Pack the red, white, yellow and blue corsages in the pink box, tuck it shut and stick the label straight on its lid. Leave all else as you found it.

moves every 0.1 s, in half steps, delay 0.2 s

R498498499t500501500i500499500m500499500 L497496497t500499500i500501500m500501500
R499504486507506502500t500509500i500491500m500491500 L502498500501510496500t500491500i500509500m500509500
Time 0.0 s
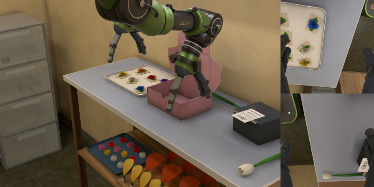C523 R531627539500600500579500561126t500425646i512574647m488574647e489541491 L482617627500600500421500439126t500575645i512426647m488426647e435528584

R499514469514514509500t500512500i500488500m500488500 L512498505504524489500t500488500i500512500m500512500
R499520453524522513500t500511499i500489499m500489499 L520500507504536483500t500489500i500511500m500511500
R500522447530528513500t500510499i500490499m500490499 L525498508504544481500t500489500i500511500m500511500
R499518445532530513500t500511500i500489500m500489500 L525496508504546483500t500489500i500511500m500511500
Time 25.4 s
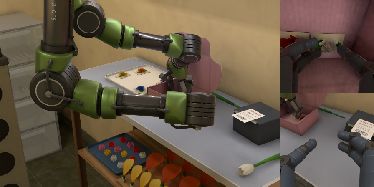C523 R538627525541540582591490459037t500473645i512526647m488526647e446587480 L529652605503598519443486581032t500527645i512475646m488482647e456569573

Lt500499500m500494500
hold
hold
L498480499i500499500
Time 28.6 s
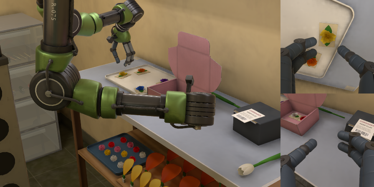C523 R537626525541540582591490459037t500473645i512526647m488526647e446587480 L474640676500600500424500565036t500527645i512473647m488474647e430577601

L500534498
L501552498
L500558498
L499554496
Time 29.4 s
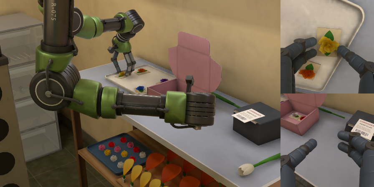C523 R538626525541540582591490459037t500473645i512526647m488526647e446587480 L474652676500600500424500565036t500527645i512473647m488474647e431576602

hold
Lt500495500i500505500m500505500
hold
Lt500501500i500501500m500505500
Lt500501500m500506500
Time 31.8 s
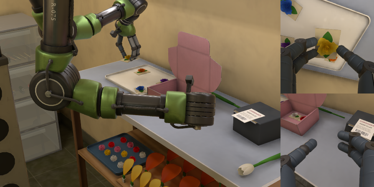C523 R537626525541540582591490459037t500473645i512526647m488526647e446587480 L483629659507600502428503569032t500525646i512475647m488476647e426582590

L565500369503510487500
L565502367503510487500
L565502369501510487500
L565502367501510487500
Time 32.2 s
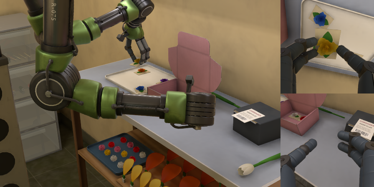C523 R538626525541540582591490459037t500473645i512526647m488526647e446587480 L493627639513599504432506573032t500525646i512475647m488476647e424584582

L565502369501510487500
L565502367501510487500
L565502367501510487500
L565502367504510489500
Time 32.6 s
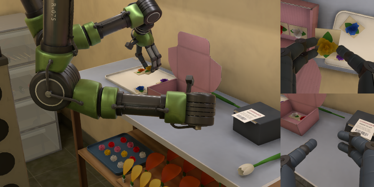C523 R538626525541540582591490459037t500473645i512526647m488526647e446587480 L505628618520598504437510577032t500525646i512475647m488476647e423585576

L565502369503510487500
L561502376504510489500
L544500409
hold
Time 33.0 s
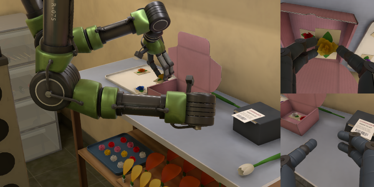C523 R538626525541540582591490459037t500473645i512526647m488526647e446587480 L515628597526596505442512580032t500525646i512475647m488476647e426585571

hold
hold
L498498500498500499500
hold
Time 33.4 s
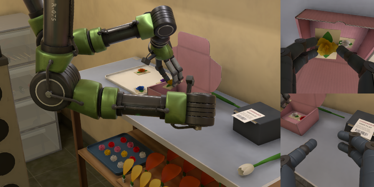C523 R538627525541540582591490459037t500473645i512526647m488526647e446587480 L521628585530595505444513582032t500525646i512475647m488476647e429584568

hold
hold
L511528502494500508500
L521558503488500517500
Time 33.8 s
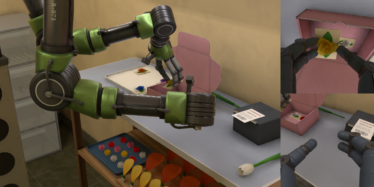C523 R538626525541540582591490459037t500473645i512526647m488526647e446587480 L521628585530595504444514582032t500525646i512475647m488476647e429584568

L527580502486500520500
L523586501488500517500
L514582497
L507576496
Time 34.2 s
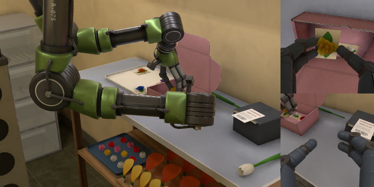C523 R538626525541540582591490459037t500473645i512526647m488526647e446587480 L525637586522597499443514581032t500525646i512475647m488476647e435582569

L501562496
L500546498t500496499i500504499m500504499
L498528499t500499500i500501500m500501500
Lt500501500i500499500m500499500
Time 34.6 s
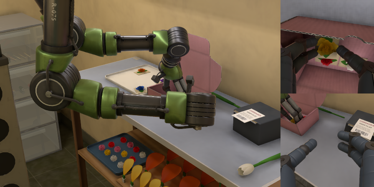C523 R538626525541540582591490459037t500473645i512526647m488526647e446587480 L526649585519598497443514581032t500525646i512475647m488476647e440579569

Lt500502500i500498500m500498500
Lt500502500m500498500
Lm500498500
Lm500498500
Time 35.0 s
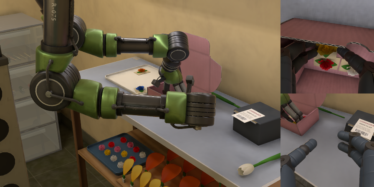C523 R538627525541540582591490459037t500473645i512526647m488526647e446587480 L526652585519598497443514581036t500527646i512473647m488475647e441579569

Li500501500m500499500
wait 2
L496480501
L492460502
L485432506
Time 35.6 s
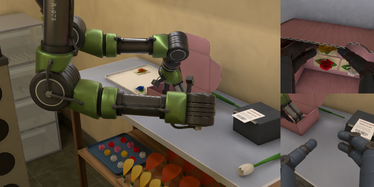C523 R538627525541540582591490459037t500473645i512526647m488526647e446587480 L526652585519598497443514581037t500528646i512473647m488473647e440579569

L475414516
L464410539
L452418565
L443430590
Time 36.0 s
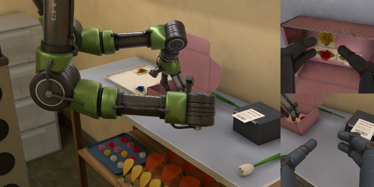C523 R538627525541540582591490459037t500473645i512526647m488526647e446587480 L524642586520598497443514581037t500528646i512473647m488473647e438580569

L436442604500502502500
L432456613504514507500
L427468614505528513500
L426486612508538517500
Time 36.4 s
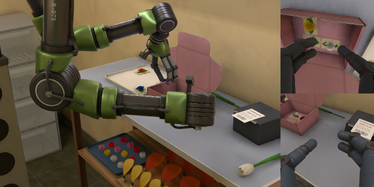C523 R538626525541540582591490459037t500473645i512526647m488526647e446587480 L515631600519598496443514581037t500528646i512473647m488473647e431583573

L425502608509542519500
L431524597509538519500
L437542587508534517500
L444560577508532515500
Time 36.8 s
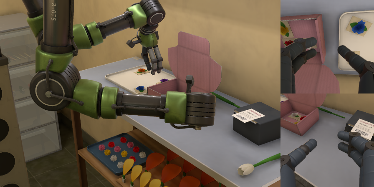C523 R538626525541540582591490459037t500473645i512526647m488526647e446587480 L504629618510599497460507591037t500528646i512473647m488473647e425584576

L450568567505528513500
L464554546504520509500
L479530526
hold
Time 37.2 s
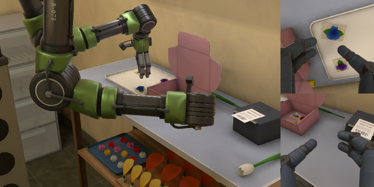C523 R538626525541540582591490459037t500473645i512526647m488526647e446587480 L495638631501600499476501597037t500528646i512473647m488473647e421585577

hold
hold
hold
L500522498
L500544500
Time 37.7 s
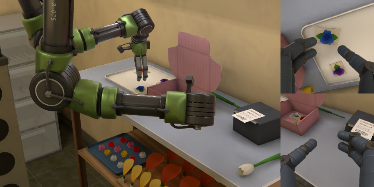C523 R538626525541540582591490459037t500473645i512526647m488526647e446587480 L493640633500600500479500598037t500528646i512473647m488473647e420586578

L500560500
L500558500
L500550498
L498538499
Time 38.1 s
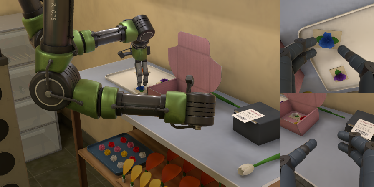C523 R538626525541540582591490459037t500473645i512526647m488526647e446587480 L494647633500600500479500598037t500528646i512473647m488473647e420586578

L498524499
hold
hold
Lt500495500i500505500m500505500
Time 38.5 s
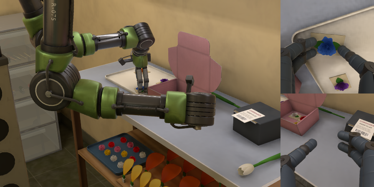C523 R538626525541540582591490459037t500473645i512526647m488526647e446587480 L494653633500600500479500598037t500528646i512473647m488473647e421585578

hold
Lt500494500i500506500m500506500
Lt500494500i500506500m500506500
Lt500499500i500505500m500501500
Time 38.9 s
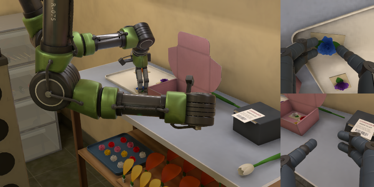C523 R538626525541540582591490459037t500473645i512526647m488526647e446587480 L494653633500600500479500598031t500524646i512477647m488476647e421585578

Lt500498499i500501499m500502499
Lt500495498i500503498m500504498
Lt500493498i500504499m500505499
Li500504499
Lm500505499
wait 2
L498492499
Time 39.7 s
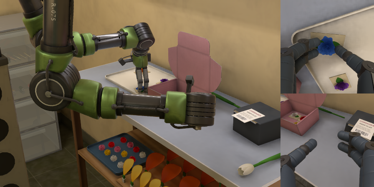C523 R538626525541540582591490459037t500473645i512526647m488526647e446587480 L494653633500600500479500598027t500522645i512479646m488477646e421585578

L498476499
L499450496
L504428489501498498500t500496499
L512412472506492492500t500497499i500503499m500504499
L521406452511484485500
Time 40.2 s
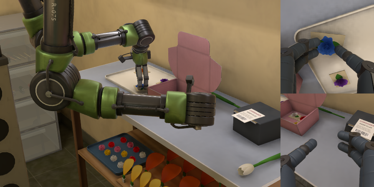C523 R538627525541540582591490459037t500473645i512526647m488526647e446587480 L494649633500600500479500598026t500522645i512479646m488477646e420586578

L535408430514476482500t500496499
L541418414515472478500t500495499
L549438406515472478500i500504499m500505499
L550460402517472477500t500494499
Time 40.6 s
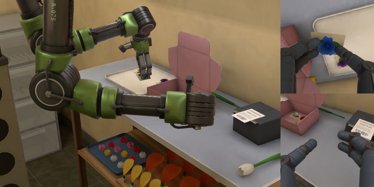C523 R537626525541540582591490459037t500473645i512526647m488526647e446587480 L498634625507600506470496595027t500522645i512479646m488477646e418586575

L553480397517470477500
L558494389517470475500t500496499i500503499m500504499
L561502385517470475500
L557506388515472476500
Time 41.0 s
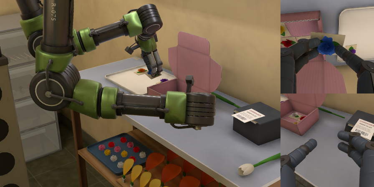C523 R538626525541540582591490459037t500473645i512526647m488526647e446587480 L507628610518597518454492588026t500522646i512479646m488477647e420586571

L540504418512480483500
L522502454
L506500484501496496500
hold
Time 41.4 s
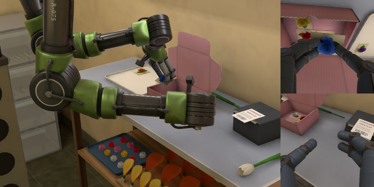C523 R538627525541540582591490459037t500473645i512526647m488526647e446587480 L516628594526592529441491580027t500522646i512479646m488477647e425585567

hold
hold
L504520507495500512500
L508540515488500526500
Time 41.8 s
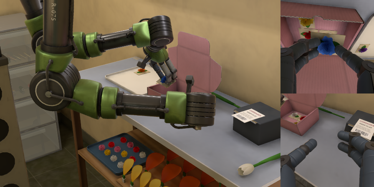C523 R538626525541540582591490459037t500473645i512526647m488526647e446587480 L516628593526592530440492580027t500522646i512479646m488477647e426585566

L511556520484500537500
L509560520483500539500
L504562518487500530500
L499564515t500495498
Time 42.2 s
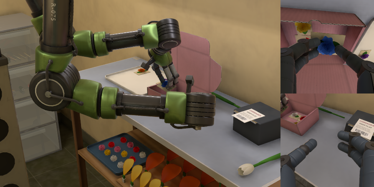C523 R538626525541540582591490459037t500473645i512526647m488526647e446587480 L517635595514596524441488580027t500522646i512479646m488477647e432583567

L496564509496500507500t500494498i500504499m500505499
L494560508t500495498i500503499m500504499
L495550503t500497499
L496540501i500502499m500503499
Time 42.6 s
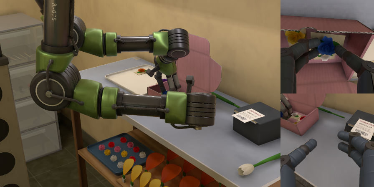C523 R538627525541540582591490459037t500473645i512526647m488526647e446587480 L518645597503598519443486581026t500522645i512479646m488477647e440579569

L498526500t500499500i500501500m500501500
Lt500501500i500499500m500499500
Lt500502500i500498500m500498500
Lt500505500i500495500m500495500
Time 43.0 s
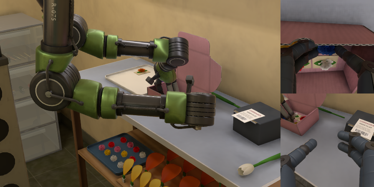C523 R538627525541540582591490459037t500473645i512526647m488526647e446587480 L517652597503598519443486581027t500522645i512479646m488477647e442578569

Li500495500m500497500
hold
hold
Li500498501
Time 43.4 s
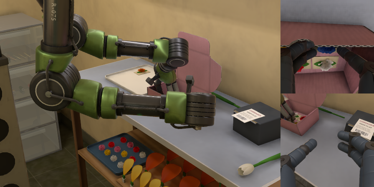C523 R538626525541540582591490459037t500473645i512526647m488526647e446587480 L517652597503598519443486581035t500527645i512475646m488474647e442578569

Li500498501
hold
Li500497500
hold
hold
Li500498501
Li500498501
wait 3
R502496510t500505500i500495500m500495500 L498480499501500498500
R509494520500498502500 L497456495501500496500
R515492529t500501500i500499500m500499500 L492426492502500491500i500499500
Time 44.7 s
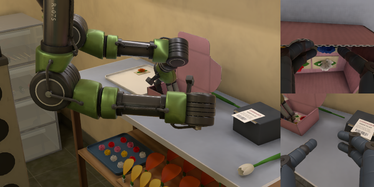C523 R538627525541540582591490459036t500473645i512526647m488526647e446587480 L517652597503598519443486581036t500527645i512474646m488474647e442578569

R518490533500498502500t500508498i500494499m500494499 L485408489502498483500t500496500i500505500m500504500
R516490533500498502500t500501500i500499500m500499500 L480414494492486473500m500505500
R516490533500498502500t500506499i500495499m500495499 L476432504479472466500t500496500i500506500
R516490533499498502500t500498501i500501500m500501500 L473450515468462460500i500502499
